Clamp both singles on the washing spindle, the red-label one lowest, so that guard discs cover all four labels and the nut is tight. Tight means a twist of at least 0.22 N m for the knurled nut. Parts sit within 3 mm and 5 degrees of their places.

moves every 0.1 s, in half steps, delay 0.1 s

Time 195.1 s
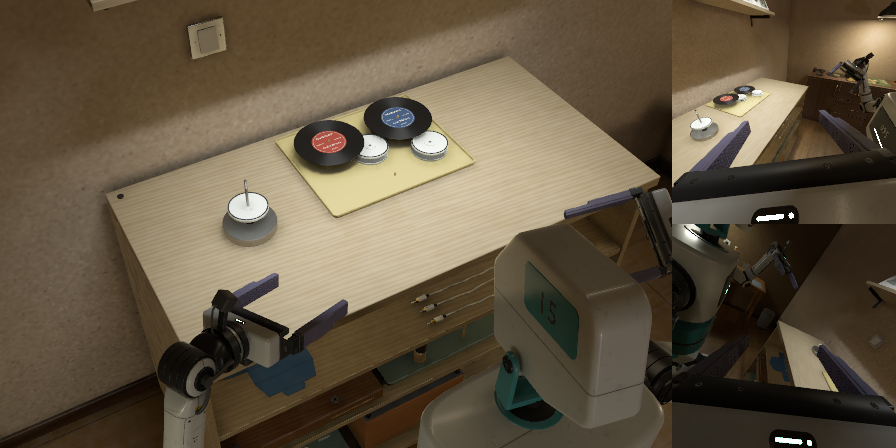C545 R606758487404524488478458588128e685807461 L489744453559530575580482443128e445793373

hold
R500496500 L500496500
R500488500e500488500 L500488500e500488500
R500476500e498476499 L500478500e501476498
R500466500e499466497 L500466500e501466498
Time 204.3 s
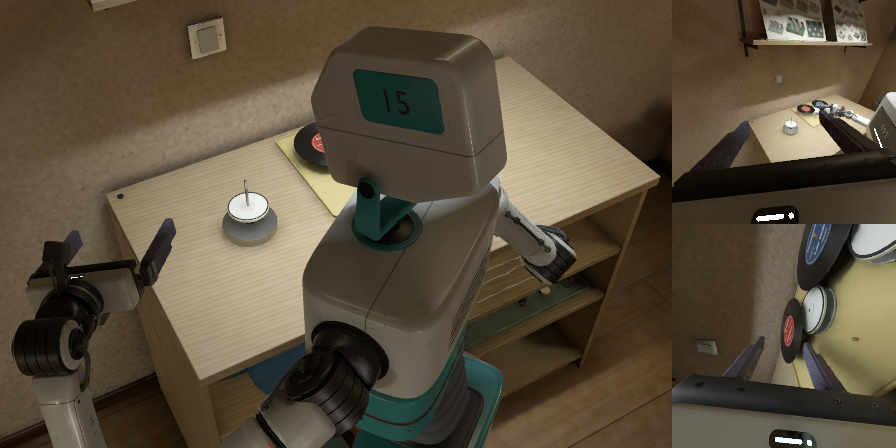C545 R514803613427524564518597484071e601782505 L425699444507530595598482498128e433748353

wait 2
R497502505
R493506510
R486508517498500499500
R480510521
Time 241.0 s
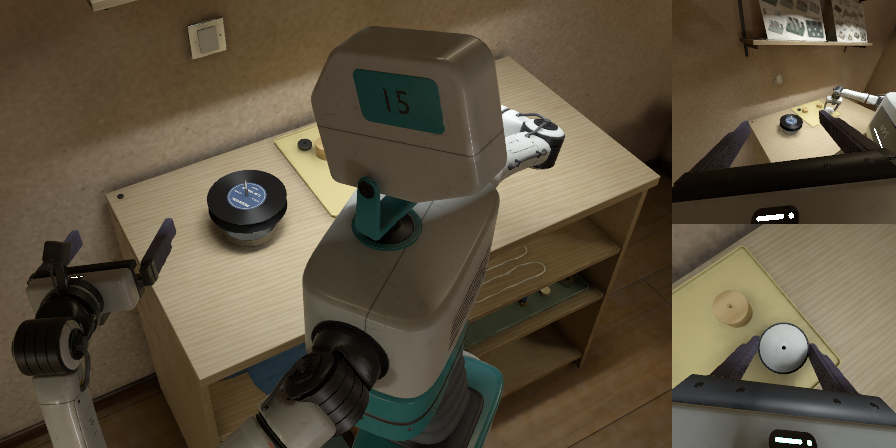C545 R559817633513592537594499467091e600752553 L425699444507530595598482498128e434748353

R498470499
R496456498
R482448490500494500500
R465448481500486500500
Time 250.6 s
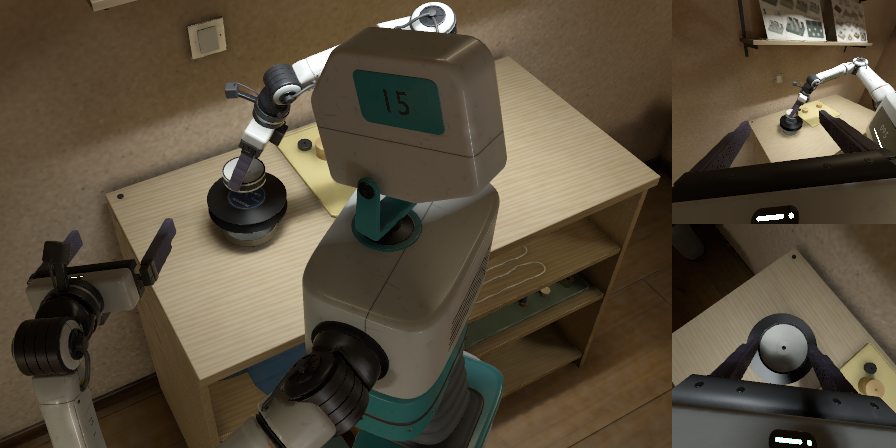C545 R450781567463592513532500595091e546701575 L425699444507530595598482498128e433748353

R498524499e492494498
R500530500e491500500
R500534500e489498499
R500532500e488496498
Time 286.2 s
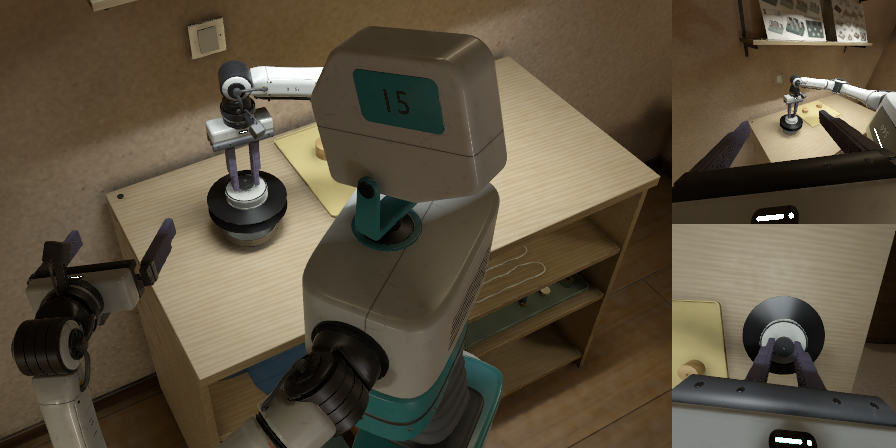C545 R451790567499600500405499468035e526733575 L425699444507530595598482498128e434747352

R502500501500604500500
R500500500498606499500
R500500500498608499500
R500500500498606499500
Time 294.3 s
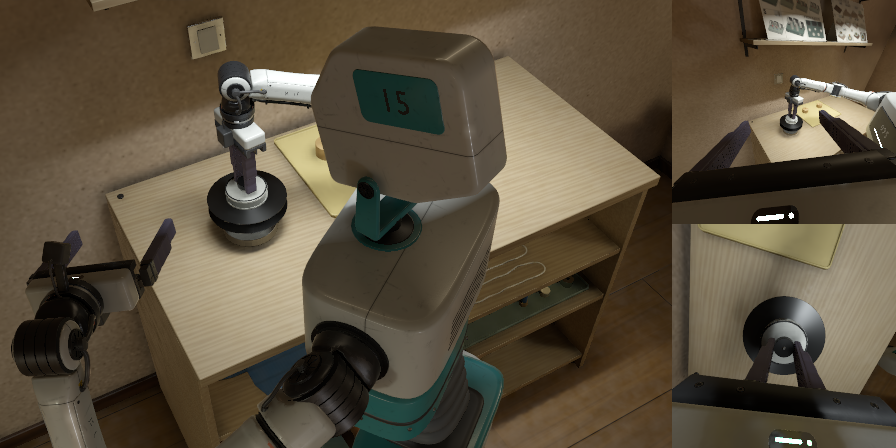C545 R451790567500600500553500415035e524739574 L425699444507530595598482498128e434747352

hold
hold
hold
R498502499500492500500
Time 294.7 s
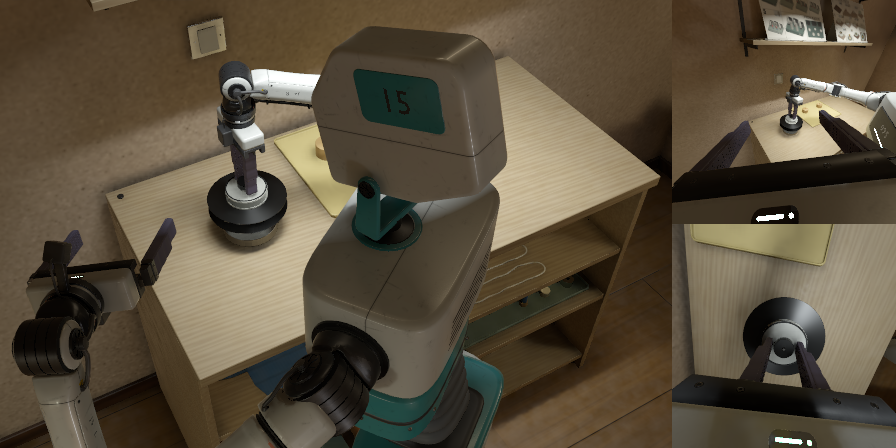C545 R452790567500600500550500413044e525739574 L425699444507530595598482498128e434747352

R500500500500452500500
R500500500500410500500
R500500500500392500500
R499500502502388501500
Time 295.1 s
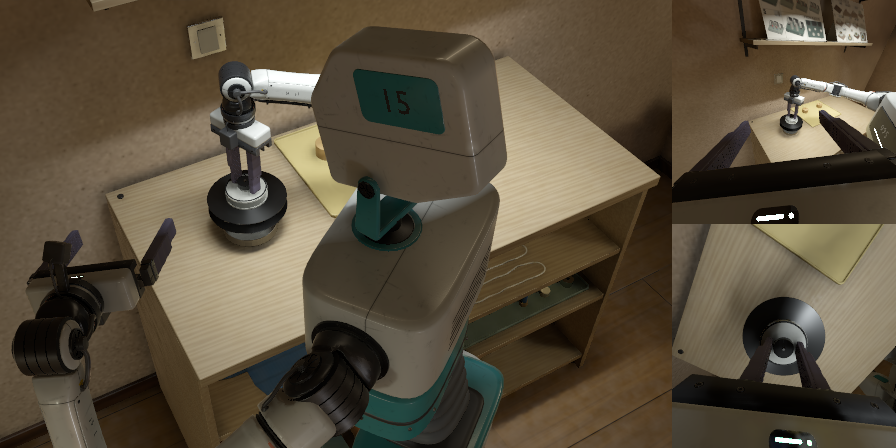C545 R452790567500600500583500445044e525739574 L425699444507530595598482498128e434747352

R499500502502386501500
R500500500500388500500
R500500500500388500500
R500500500502388501500
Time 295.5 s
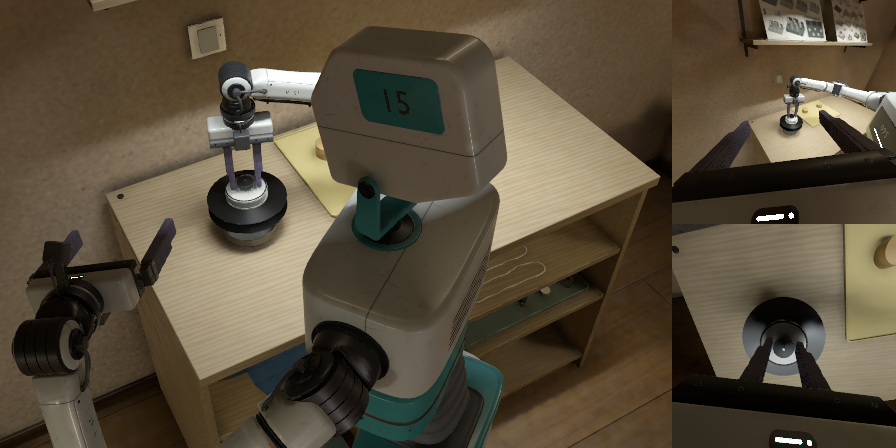C545 R451790567500600500596500528044e525737574 L425699444507530595598482498128e434747352

R500498500502388501500
R500498500502388501500
R500500500500388500500
R500502500500388500500
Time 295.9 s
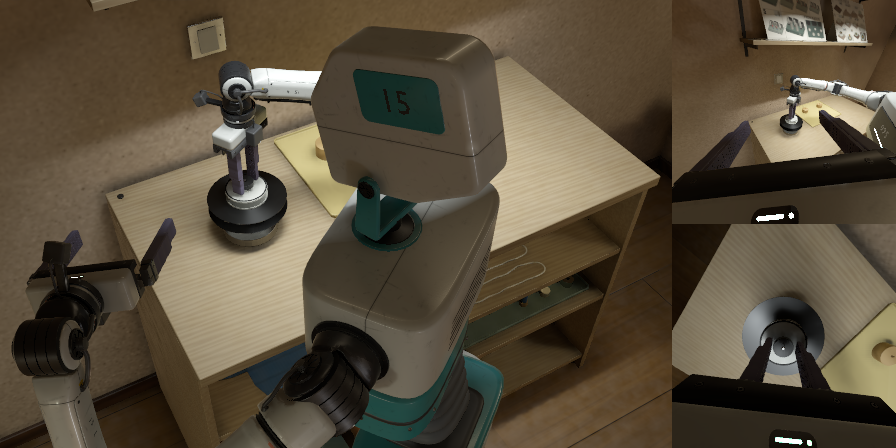C545 R452790567499600500541500591044e525736574 L425699444507530595598482498128e434747352

R498500499500388500500
R500500500502388501500
R501500498502386501500
R500500500501388498500
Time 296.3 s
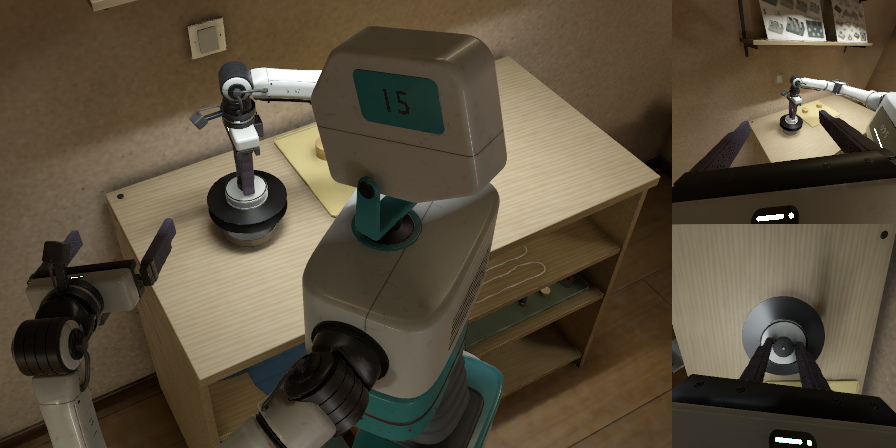C545 R452790567499600500457500590044e526735575 L425699444507530595598482498128e434747352

R500500500501388498500
R500500500500388500500
R500500500500388500500
R500500500500388500500
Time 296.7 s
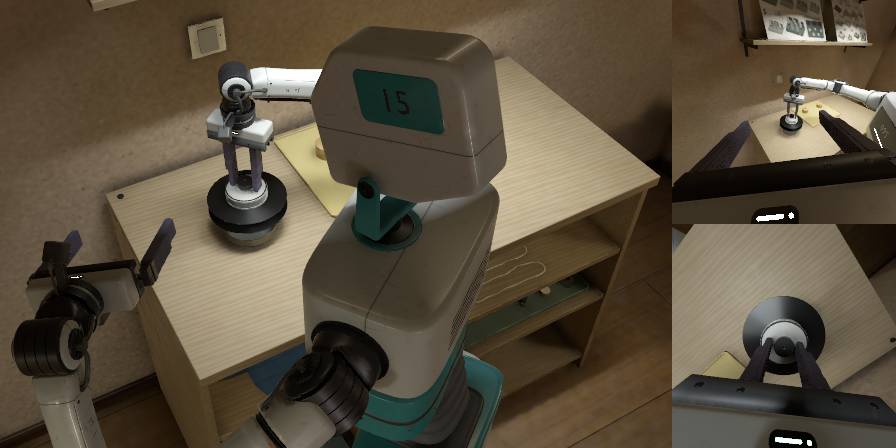C545 R452790567500600500403500526044e526734575 L425699444507530595598482498128e434747352

R498500499502388501500e499488502
R500500500502396501481
R502500501500438500500
hold
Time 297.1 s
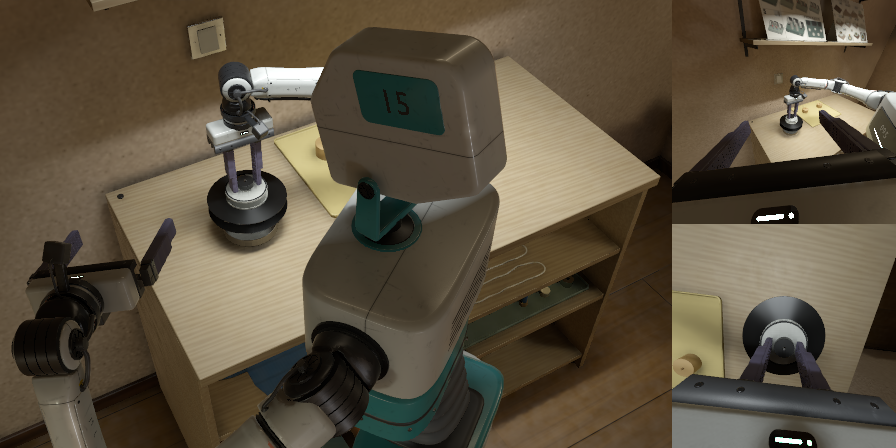C545 R451790567499600500413500450044e526733575 L425699444507530595598482498128e434748352

hold
R500500500
hold
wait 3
R502500501500528500500
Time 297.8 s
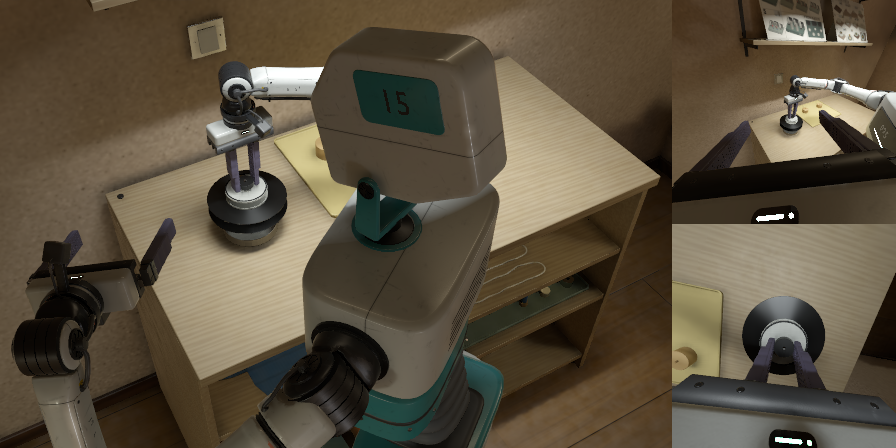C545 R451790567499600500415499448034e526733575 L425699444507530595598482498128e434748352

R502500501500558500500
R502500501500580500500
R500500500498596499500
R500500500498602499500
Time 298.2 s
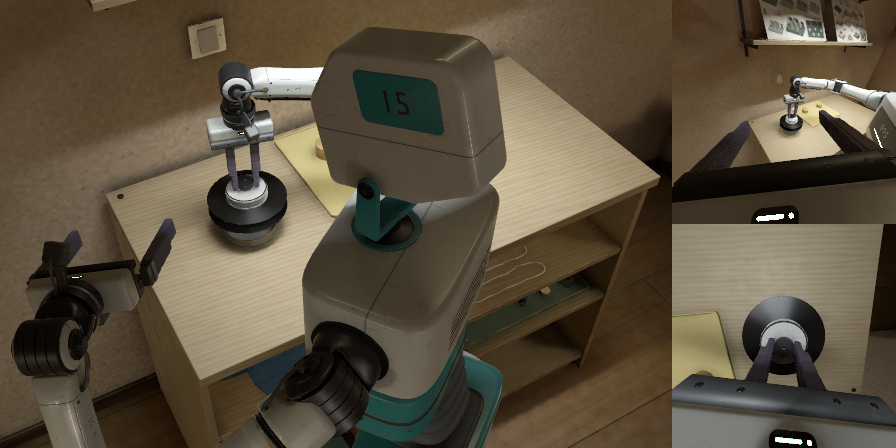C545 R451790567499600500401499483034e526733575 L425699444507530595598482498128e434748352

R500500500498602499500
R502500501498602499500
R500500500498602499500
R500500500498602499500
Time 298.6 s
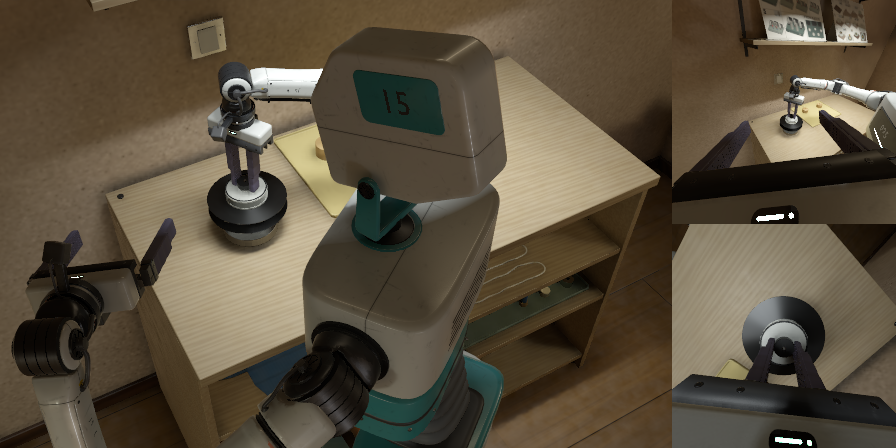C545 R451790567500600500419499558034e526734575 L425699444507530595598482498128e434748352

R500500500497600501500
R500500500497600501500
R500500500497602501500
R500500500497602501500
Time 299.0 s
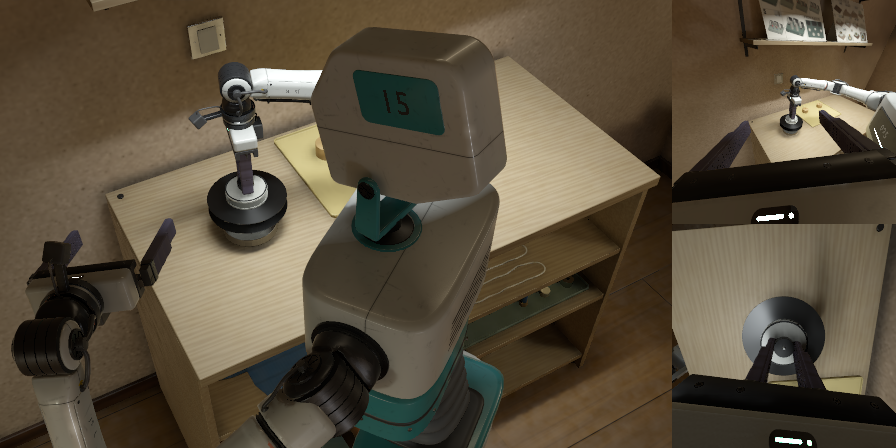C545 R451790567500600501483499598034e525735575 L425699444507530595598482498128e434748352

R500500500497602501500
R500500500497602501500
R500500500497602501500
R499500502497604501500
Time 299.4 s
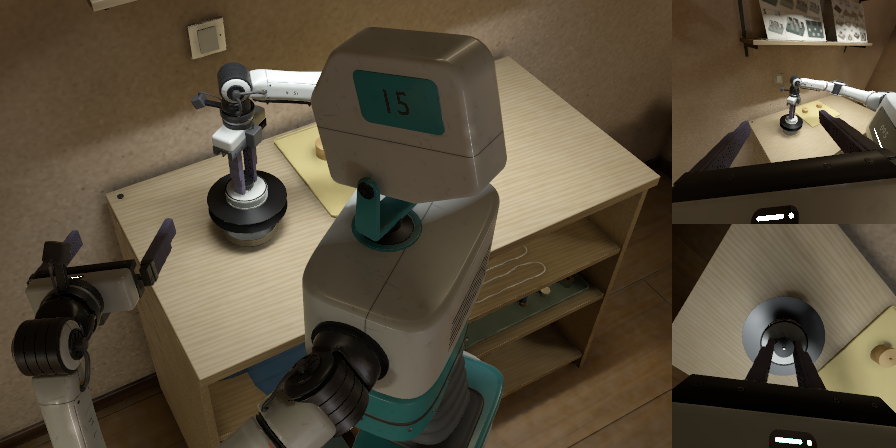C545 R451790567500600501557499582034e525736574 L425699444507530595598482498128e434748352

R499500502499602502500
R501500503499590502500e504496502
R502500501499576502500
R502500501499572502500
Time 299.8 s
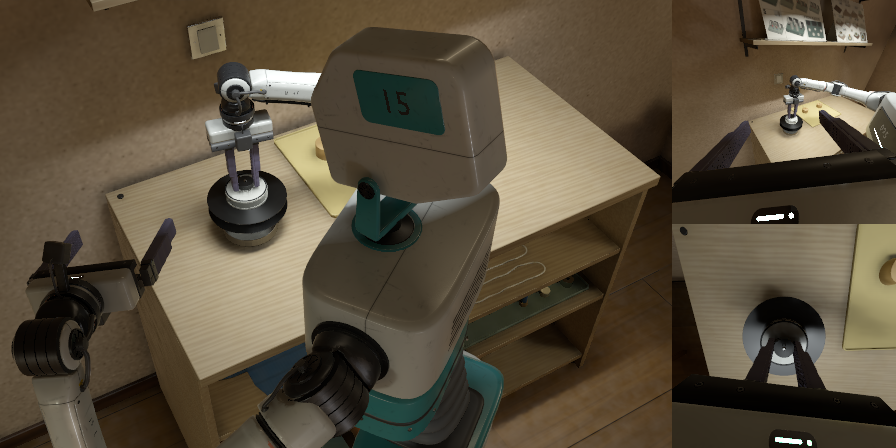C545 R451790567500600500597500524035e525737574 L425699444507530595598482498128e434747352

R500500500500568500500
R500500500500546500500
R500500500500522500500
R502500501500512500500
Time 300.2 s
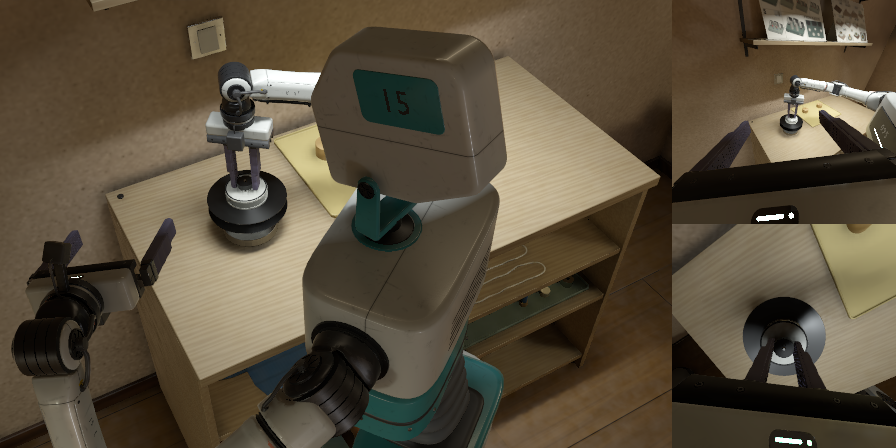C545 R451790567500600500598500480035e525737574 L425699444507530595598482498128e434747352

R502500501500510500500
R500500500500510500500
R500500500500510500500
hold
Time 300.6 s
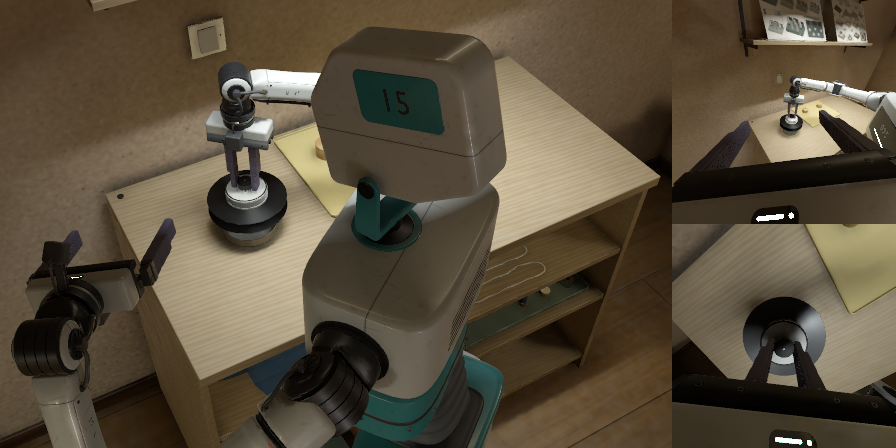C545 R451790567500600500597500475035e525737574 L425699444507530595598482498128e434747352

R502500501500506500500
hold
hold
R502500501500506500520
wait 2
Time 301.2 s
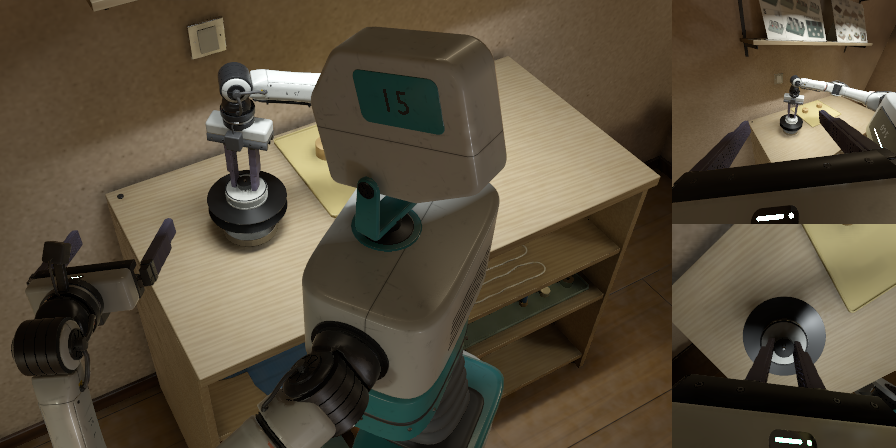C545 R451790567500600500596500473034e525737574 L425699444507530595598482498128e434747352

hold
hold
hold
R498494499
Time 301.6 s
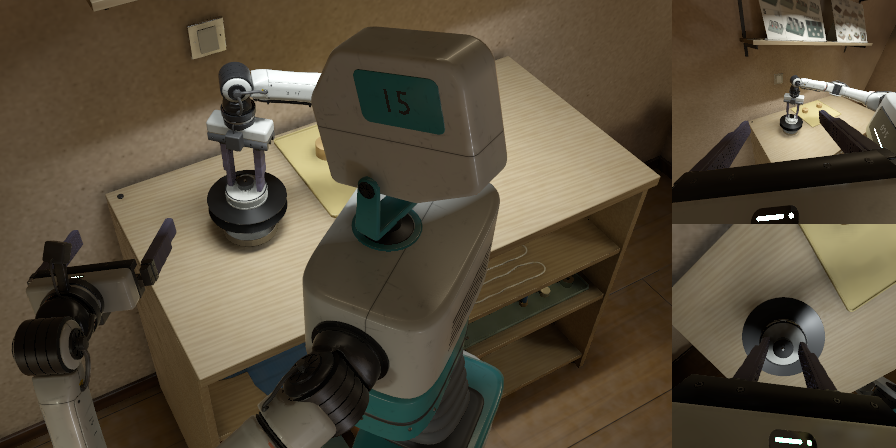C545 R452790567500600500596500471054e525737574 L425699444507530595598482498128e434747352

R498486499
R499472497500498500500
R503458495500496500500
R508452477504490505526e506474506
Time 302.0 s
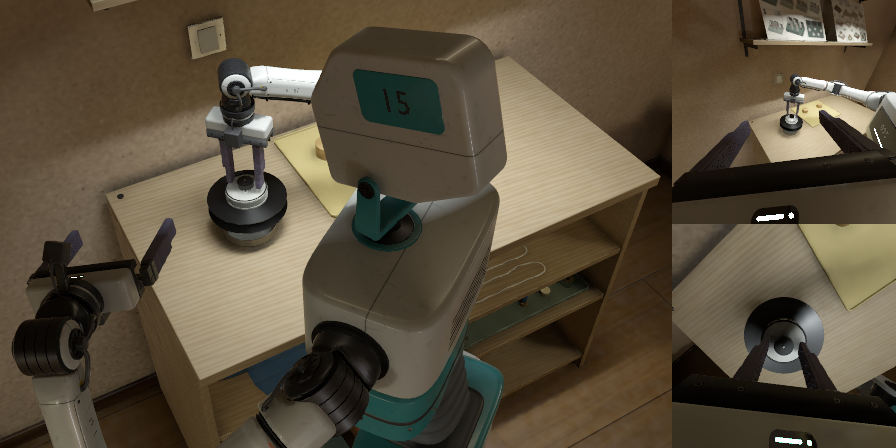C545 R451787567500600500596500471054e525736574 L425699444507530595598482498128e434747352

R517454452510478507500e518466510
R528462427515464510500e524470511
R536468408517454514500e521480507
R537472397517450514500
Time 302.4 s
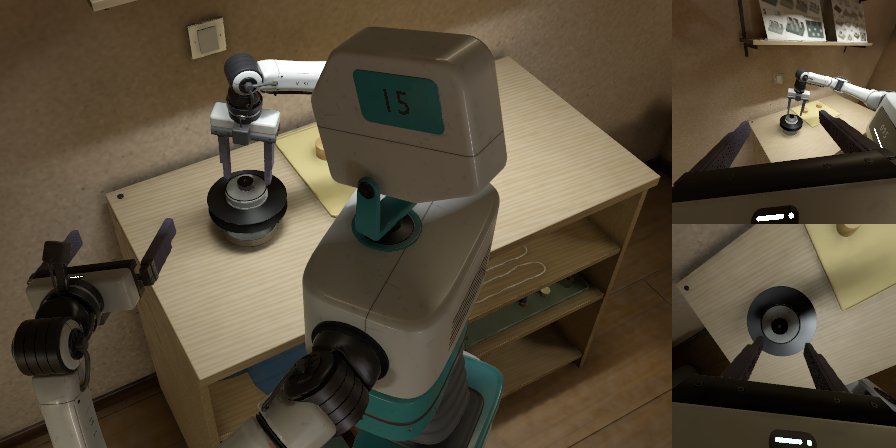C545 R455777557493599507599508488081e528730576 L425699444507530595598482498128e433748352

R536472396517452514500
R531478414514460512500e492474498
R521484441510472507500e494470499
R512492465504484505500
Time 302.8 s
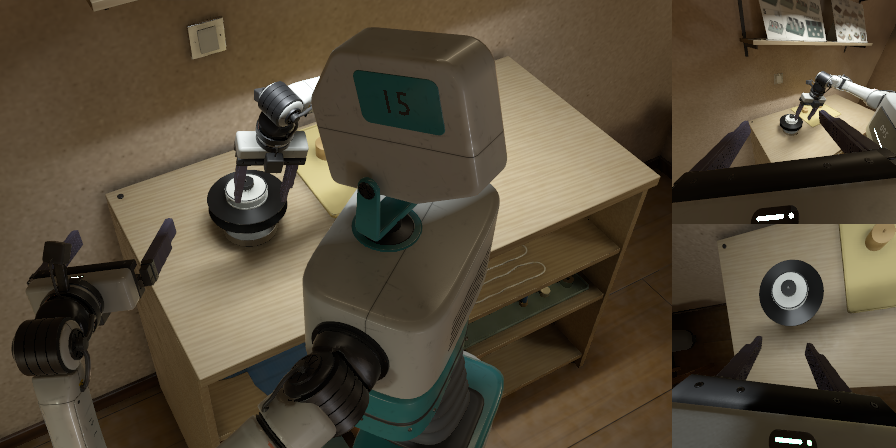C545 R463771536478596516595518525080e529726576 L425699444507530595598482498128e434747352

R504498484
R499500497498498499500
hold
R500500500
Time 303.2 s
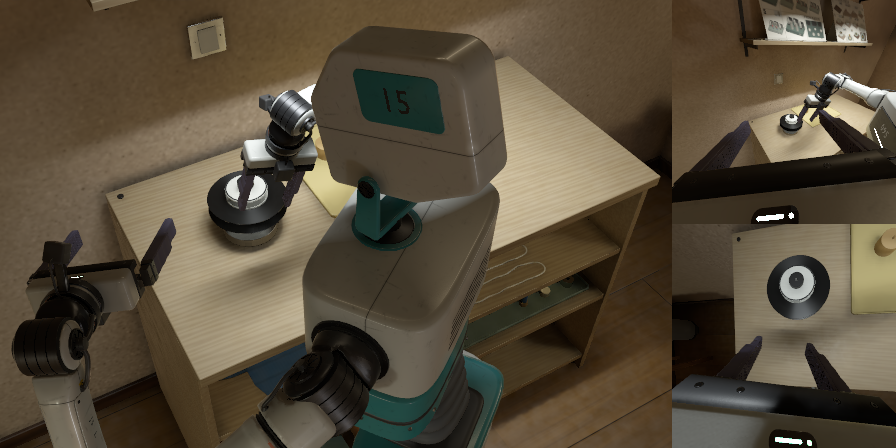C545 R464770531475595517593519532080e528724576 L425699444507530595598482498128e434747352

hold
hold
hold
hold
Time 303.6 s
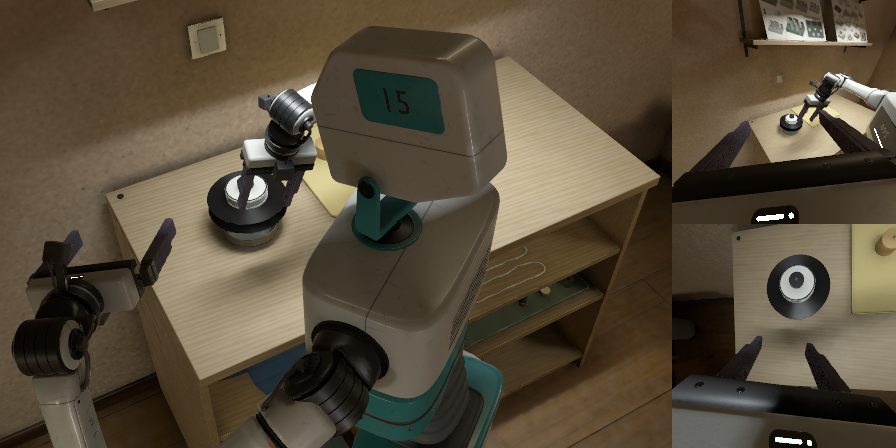C545 R464770531475595516593519532080e528724576 L425699444507530595598482498128e434747352

hold
hold
hold
hold
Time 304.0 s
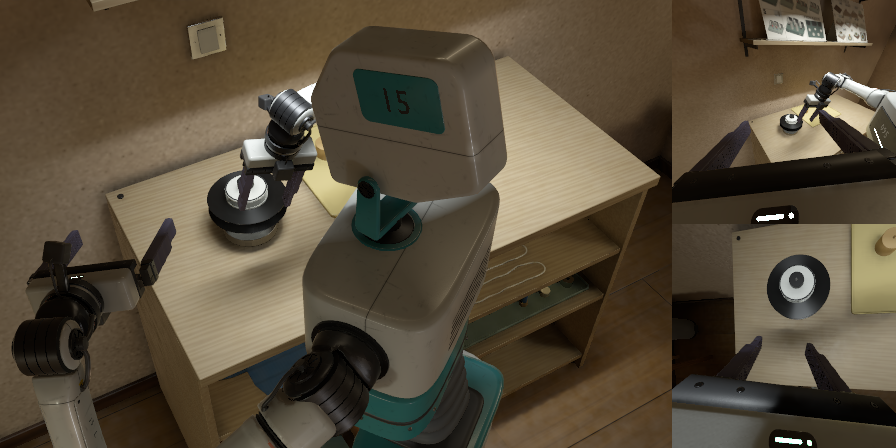C545 R464770531475595516593519532080e528724576 L425699444507530595598482498128e434747352

done
